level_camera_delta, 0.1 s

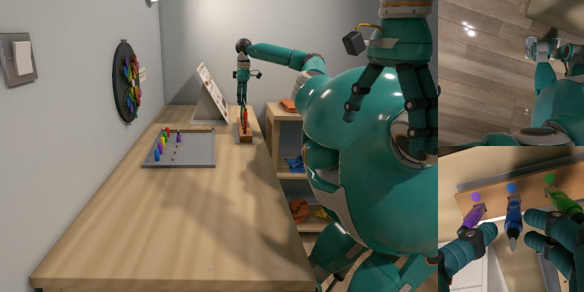R 110 303 1398, 2 100 3, -21 4 -98, 23, tips 0 -21 145, 12 20 147, -12 20 147. L 237 132 433, 0 100 0, -25 0 97, 126, tips 0 75 145, 12 -74 147, -12 -74 147. Base. Camera 441, 0 35 94, 100 0 0

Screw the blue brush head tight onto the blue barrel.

R499500500500444499501t500500500i500500499m500500500 L500500500 B500500500
